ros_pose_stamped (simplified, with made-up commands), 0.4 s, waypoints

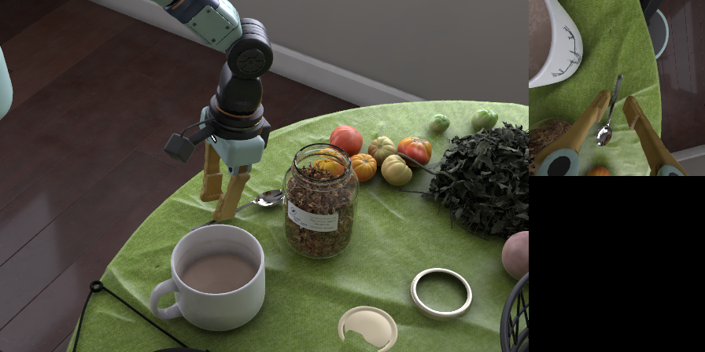R 238 -284 38, -19 10 -98, 49 87 0, 22. Camera -328 -739 781, 59 40 -70, 55 -83 -1
pose: {position: {x: 0.2380, y: -0.2842, z: 0.0379}, orientation: {x: -0.250, y: -0.962, z: -0.026, w: 0.105}}
gripper: {position: 0.0222}

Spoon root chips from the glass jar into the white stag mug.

pose: {position: {x: 0.2376, y: -0.2866, z: 0.0142}, orientation: {x: -0.254, y: -0.962, z: -0.026, w: 0.101}}
